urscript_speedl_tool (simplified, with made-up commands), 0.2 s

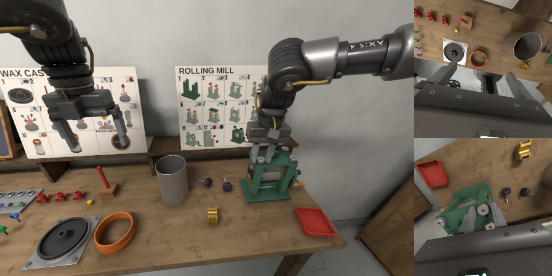R 173 312 387, 0 100 0, -100 0 2, 34. L -268 204 322, 0 100 0, 100 0 10, 110. Base. Camera 497, 0 52 85, 100 0 0

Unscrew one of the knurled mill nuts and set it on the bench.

right: speedl(in_tool([-0.003, -0.001, -0.004, -0.01, 0.02, 2.25]), a=5)
right: rq_move(176)
left: speedl(in_tool([0.000, 0.000, 0.000, 0.00, 0.00, 0.00]), a=5)
left: rq_move(0)
set_base([0.000, 0.000, 0.00])
